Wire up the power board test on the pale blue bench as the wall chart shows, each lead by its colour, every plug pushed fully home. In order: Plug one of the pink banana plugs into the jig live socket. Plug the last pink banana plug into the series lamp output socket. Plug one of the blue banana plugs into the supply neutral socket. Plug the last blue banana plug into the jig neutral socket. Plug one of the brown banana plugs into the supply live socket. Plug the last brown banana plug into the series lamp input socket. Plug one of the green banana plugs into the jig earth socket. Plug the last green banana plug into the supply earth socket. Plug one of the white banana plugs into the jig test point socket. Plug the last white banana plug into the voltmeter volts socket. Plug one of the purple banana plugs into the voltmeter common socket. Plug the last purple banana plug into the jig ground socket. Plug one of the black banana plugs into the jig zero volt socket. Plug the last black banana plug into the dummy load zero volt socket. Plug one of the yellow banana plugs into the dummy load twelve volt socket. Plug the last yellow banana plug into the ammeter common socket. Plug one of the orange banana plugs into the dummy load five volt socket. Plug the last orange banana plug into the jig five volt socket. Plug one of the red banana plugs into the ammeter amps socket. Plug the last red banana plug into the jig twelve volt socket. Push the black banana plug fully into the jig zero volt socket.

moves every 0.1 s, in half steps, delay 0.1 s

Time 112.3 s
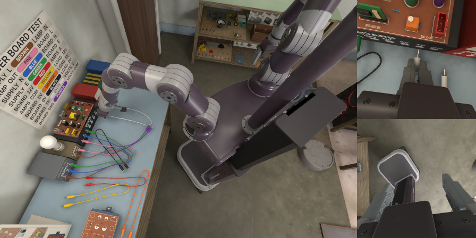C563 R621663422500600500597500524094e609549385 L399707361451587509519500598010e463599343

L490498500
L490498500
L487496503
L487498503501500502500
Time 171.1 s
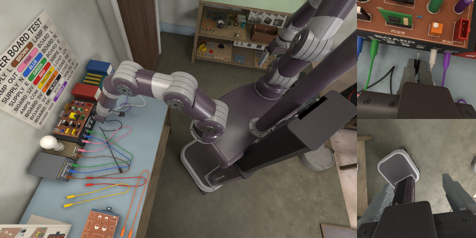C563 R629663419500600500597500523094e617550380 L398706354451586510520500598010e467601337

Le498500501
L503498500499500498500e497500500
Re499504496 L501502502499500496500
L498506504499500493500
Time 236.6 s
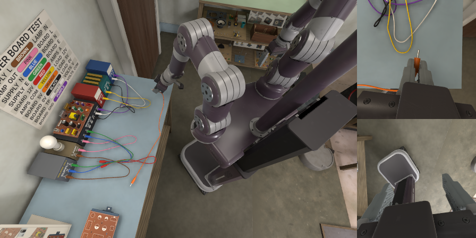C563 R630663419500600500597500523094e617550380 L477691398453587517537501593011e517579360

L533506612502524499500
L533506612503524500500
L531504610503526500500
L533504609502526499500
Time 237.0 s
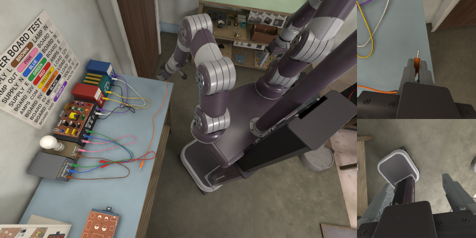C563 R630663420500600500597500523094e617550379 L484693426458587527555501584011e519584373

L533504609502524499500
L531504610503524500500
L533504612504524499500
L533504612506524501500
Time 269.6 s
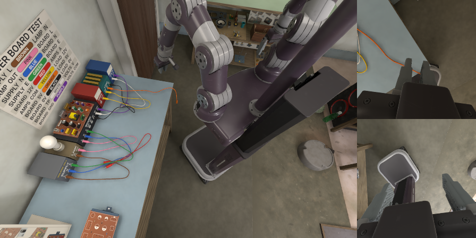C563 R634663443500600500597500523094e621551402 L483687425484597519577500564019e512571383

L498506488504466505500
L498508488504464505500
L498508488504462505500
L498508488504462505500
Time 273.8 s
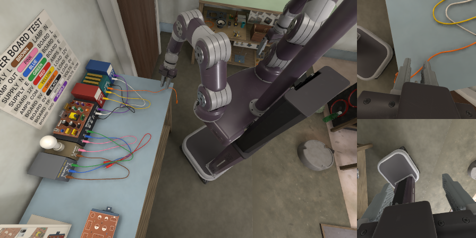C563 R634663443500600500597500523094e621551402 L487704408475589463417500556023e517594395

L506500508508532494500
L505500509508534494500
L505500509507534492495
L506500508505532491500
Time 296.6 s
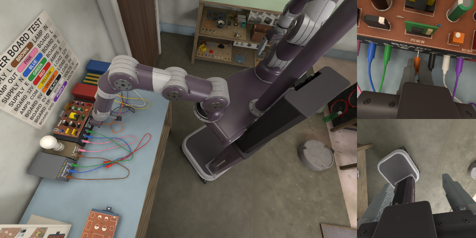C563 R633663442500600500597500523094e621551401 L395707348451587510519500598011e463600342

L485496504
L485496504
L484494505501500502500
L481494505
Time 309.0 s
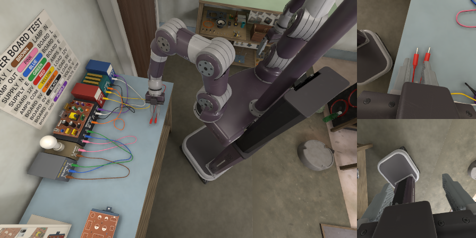C563 R633663442500600500597500523094e622549405 L475703358495587450401500511023e499589371

hold
L502500499
L500502497500500500496
L499512496500498500500
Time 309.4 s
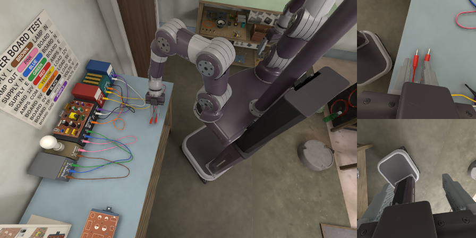C563 R634663442500600500597500523094e622549405 L475704358495587450401500511019e499589371

L498522494
L498534491500498500500
L501540492500496500500
L499534496
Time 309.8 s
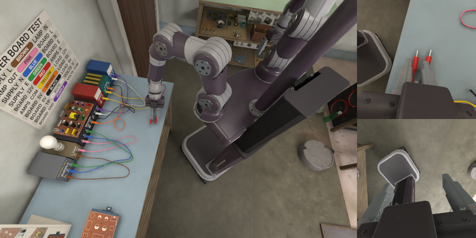C563 R634663442500600500597500523094e622549405 L475711356496586450400501509019e496596372

L499524498501500502503
L502514499
L500510500501502502479
hold
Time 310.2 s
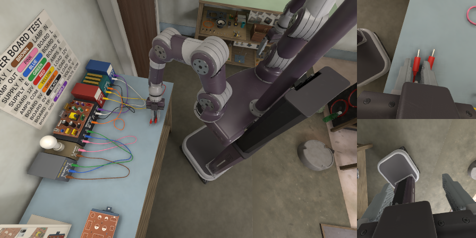C563 R634663442500600500597500523094e622549405 L475714357495586450400499509011e496599373

L496504498502500499500
hold
hold
L499498498
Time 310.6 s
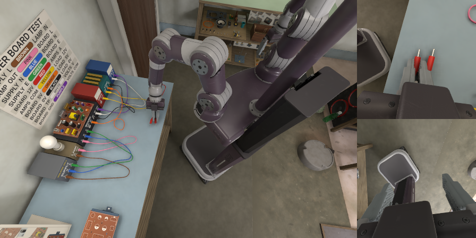C563 R634663442500600500597500523094e622549405 L475714357496587450400500509011e495599373

L499494498
L499494498
hold
hold
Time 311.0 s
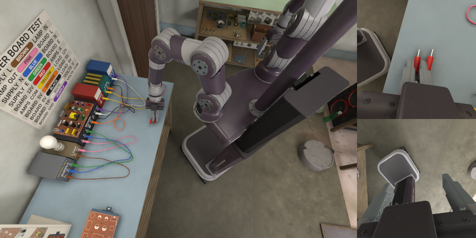C563 R634663442500600500597500523094e622549405 L475713356496587451400500509011e496598372

hold
hold
L502482506
L502462512500502500500
L501448514500512500500
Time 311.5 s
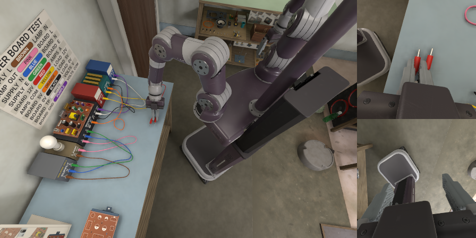C563 R633663442500600500597500523094e622549405 L475708358494587451401500511011e497594372

L498440514499522498500
L497442512499530498500
L495452509499534498500
L491458507500536500500
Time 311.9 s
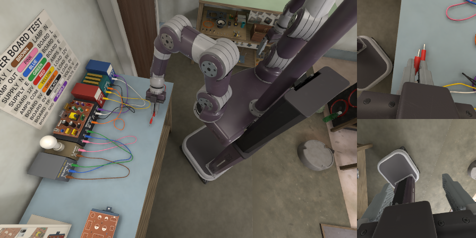C563 R634663442500600500597500523094e622549405 L474697361485587453405500531011e505584371

L485464507500536500500
L478470507499534498500
L472476510497534500500
L463482511498536501500
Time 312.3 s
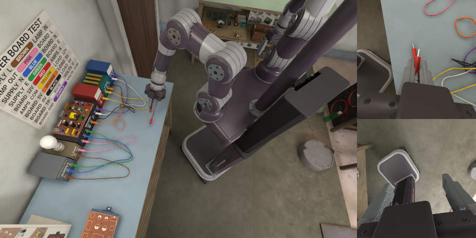C563 R634663442500600500597500523094e622549405 L470691363473587458417500555011e509579367

L457486511501536502500
L455490510503536500500
L453494512500536500500
L449496513500534500500
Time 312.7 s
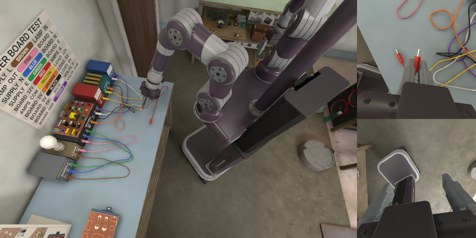C563 R634663442500600500597500523094e622549405 L460689365462587467435500576011e508578365

L444498514501536502500
L442500513501536502500
L442502513501536502500
L440504514500536500500
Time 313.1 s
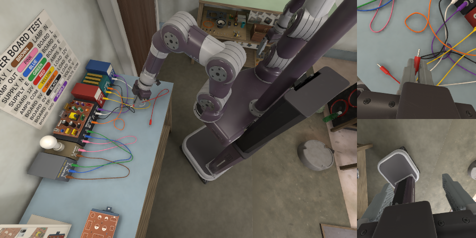C563 R634663442500600500597500523094e622549405 L447689369455587479458500591011e504579363

L440506514500536497500
L440508514499536496500
L436508515499536496500
L431512516499534496500
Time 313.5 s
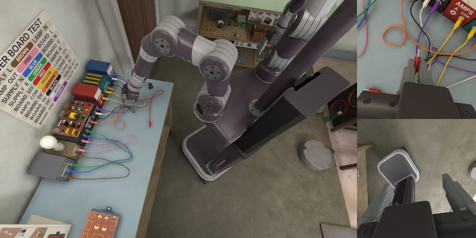C563 R634663442500600500597500523094e622549405 L433691372454588491485502599011e495582362

L428518519499532498500
L419526521498532501500
L411532522500530503500
L418540522504526505500
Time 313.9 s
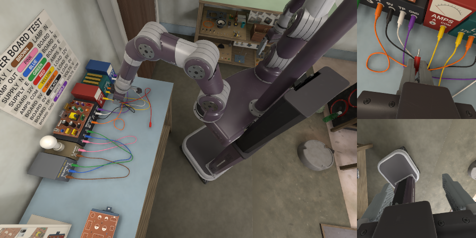C563 R633663442500600500597500523094e622549405 L413698377453588502511504599011e480589363

L432542521508522507500
L453534514508514507500
L474524506507504505500
L490514503504500502500
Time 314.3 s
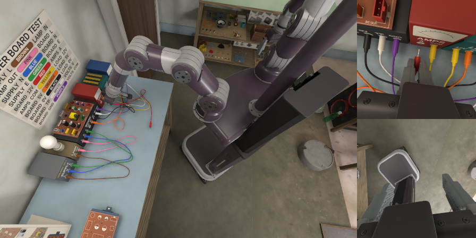C563 R633663442500600500597500523094e622549405 L404706379451587510520500598011e474600362

hold
hold
hold
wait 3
L504498499
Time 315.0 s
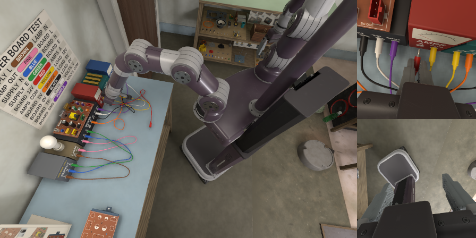C563 R633663442500600500597500523094e622549405 L404706380451587510520500598011e473601362

hold
hold
hold
L500496500
L498494501
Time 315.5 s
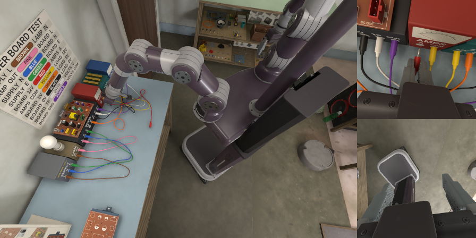C563 R633663442500600500597500523094e622549405 L404706380451587510519500598011e473601362

L497496502
L492498503
L491496502
L490498500
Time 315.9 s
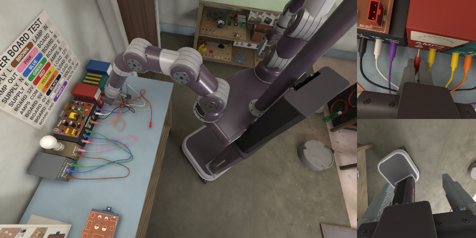C563 R633663442500600500597500523094e622549405 L403706380451587510519500598011e472600362

L488498502
L486496501
L481496502
L477496503
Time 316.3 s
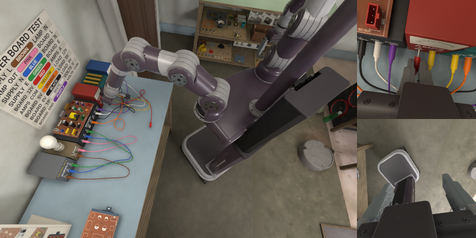C563 R634663442500600500597500523094e622549405 L402706380452587510520500598011e469600363

L471494505
L468492508
L467492506
hold
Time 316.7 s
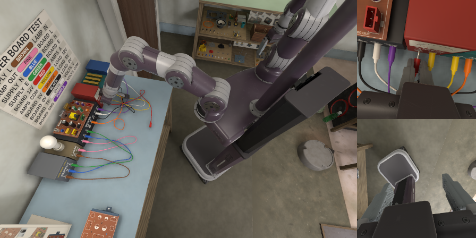C563 R634663442500600500597500523094e622549405 L401706381453588509520500598011e467600363

L475490504
L484492502
hold
L484492502
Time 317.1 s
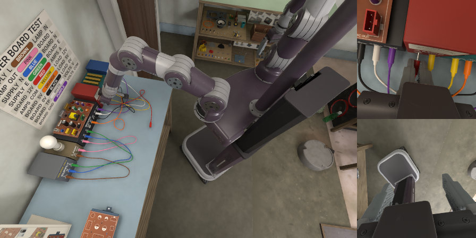C563 R634663442500600500597500523094e622549405 L401706381453588509520500598011e468600363

hold
hold
hold
L480492503
L472492504
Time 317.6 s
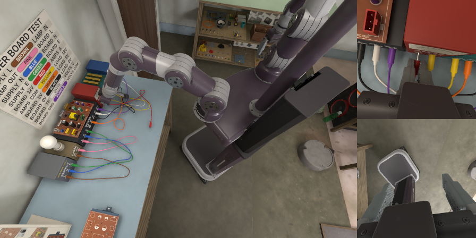C563 R634663442500600500597500523094e622549405 L401706381453588509519500598011e468600363

L469492506
L467492506
hold
L477490503
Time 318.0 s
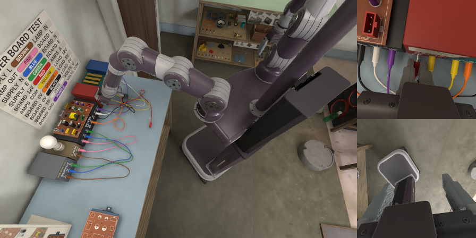C563 R634663442500600500597500523094e622549405 L399707381453588509519500598011e467601363

L484488502
L487490503
L487490503
hold
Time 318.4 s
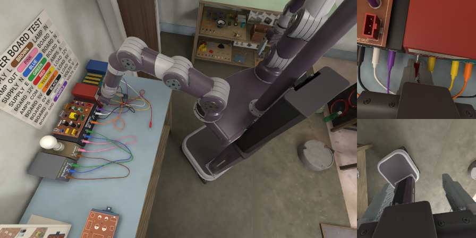C563 R634663442500600500597500523094e622549405 L400706381453588509519500598011e467601363

hold
L502494499
L515496496
L518498496
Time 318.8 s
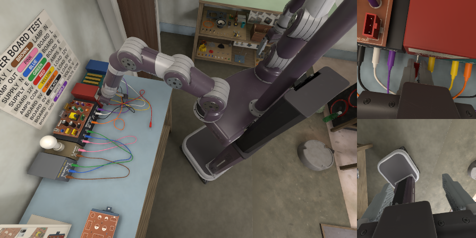C563 R633663442500600500597500523094e622549405 L400706381451587510520500598011e470601362

hold
hold
hold
hold
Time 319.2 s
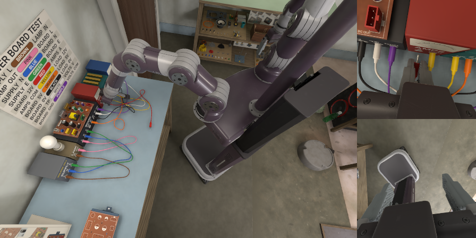C563 R633663442500600500597500523094e622549405 L402706380451587510519500598011e471601362

L503498498
hold
Re500498500 Le508506497
hold
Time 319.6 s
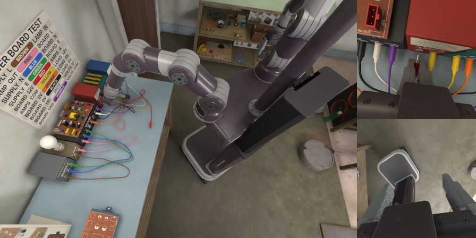C563 R633663442500600500597500523094e622549405 L402706380451587510519500598011e471602362

Re500498500 Le508508497
hold
Re500498500 L503498500e512510496
L500500500500500497500e506510498
